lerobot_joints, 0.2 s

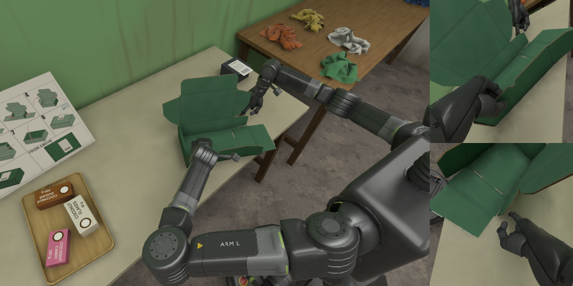R joints 72 15 -60 47 66 -86 -47, 596 -168 824, -14 -43 -89, 28 85 -45, 0, tips 39 84 85, 27 143 97, 5 41 64, -10 38 58, -21 38 54. L joints 66 59 -81 110 53 -42 28, 492 196 833, 8 -6 -99, -84 53 -10, 0, tips 17 -44 124, 22 -57 125, 4 -53 125, -13 -49 121, -28 -52 110. Torso joints 271. Base. Camera 62 534 1644, 46 -40 -79, -55 -83 10
{"right_j1.pos": 72.1, "right_j2.pos": 15.2, "right_j3.pos": -59.9, "right_j4.pos": 46.6, "right_j5.pos": 66.2, "right_j6.pos": -85.6, "right_j7.pos": -46.7, "right_grip.pos": 0, "right_thumb_x.pos": 39.0, "right_thumb_y.pos": 83.6, "right_thumb_z.pos": 85.5, "right_index_x.pos": 26.9, "right_index_y.pos": 143.3, "right_index_z.pos": 96.9, "right_middle_x.pos": 5.2, "right_middle_y.pos": 40.5, "right_middle_z.pos": 64.0, "right_ring_x.pos": -9.8, "right_ring_y.pos": 38.0, "right_ring_z.pos": 58.4, "right_little_x.pos": -21.2, "right_little_y.pos": 37.9, "right_little_z.pos": 54.4, "left_j1.pos": 66.3, "left_j2.pos": 59.0, "left_j3.pos": -80.8, "left_j4.pos": 109.6, "left_j5.pos": 53.4, "left_j6.pos": -41.7, "left_j7.pos": 28.5, "left_grip.pos": 0, "left_thumb_x.pos": 16.5, "left_thumb_y.pos": -44.0, "left_thumb_z.pos": 123.6, "left_index_x.pos": 21.5, "left_index_y.pos": -56.8, "left_index_z.pos": 124.9, "left_middle_x.pos": 3.7, "left_middle_y.pos": -52.7, "left_middle_z.pos": 124.8, "left_ring_x.pos": -12.8, "left_ring_y.pos": -49.1, "left_ring_z.pos": 121.1, "left_little_x.pos": -27.6, "left_little_y.pos": -51.8, "left_little_z.pos": 109.6, "t1.pos": 271.0, "forward.pos": 0.0, "left.pos": 0.0, "turn_left.pos": 0.0}

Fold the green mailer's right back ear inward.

{"right_j1.pos": 69.8, "right_j2.pos": 18.9, "right_j3.pos": -60.5, "right_j4.pos": 58.7, "right_j5.pos": 64.4, "right_j6.pos": -89.3, "right_j7.pos": -36.6, "right_grip.pos": 0, "right_thumb_x.pos": 39.0, "right_thumb_y.pos": 83.6, "right_thumb_z.pos": 85.5, "right_index_x.pos": 26.9, "right_index_y.pos": 143.3, "right_index_z.pos": 96.9, "right_middle_x.pos": 5.2, "right_middle_y.pos": 39.7, "right_middle_z.pos": 64.0, "right_ring_x.pos": -10.1, "right_ring_y.pos": 37.3, "right_ring_z.pos": 59.1, "right_little_x.pos": -20.4, "right_little_y.pos": 37.4, "right_little_z.pos": 54.8, "left_j1.pos": 65.6, "left_j2.pos": 58.3, "left_j3.pos": -81.3, "left_j4.pos": 108.6, "left_j5.pos": 52.8, "left_j6.pos": -41.4, "left_j7.pos": 28.6, "left_grip.pos": 0, "left_thumb_x.pos": 21.3, "left_thumb_y.pos": -82.0, "left_thumb_z.pos": 99.6, "left_index_x.pos": 19.6, "left_index_y.pos": -35.8, "left_index_z.pos": 114.8, "left_middle_x.pos": 4.7, "left_middle_y.pos": -42.4, "left_middle_z.pos": 119.7, "left_ring_x.pos": -11.8, "left_ring_y.pos": -44.6, "left_ring_z.pos": 119.2, "left_little_x.pos": -27.7, "left_little_y.pos": -52.2, "left_little_z.pos": 109.6, "t1.pos": 270.5, "forward.pos": 0.0, "left.pos": 0.1, "turn_left.pos": 0.0}
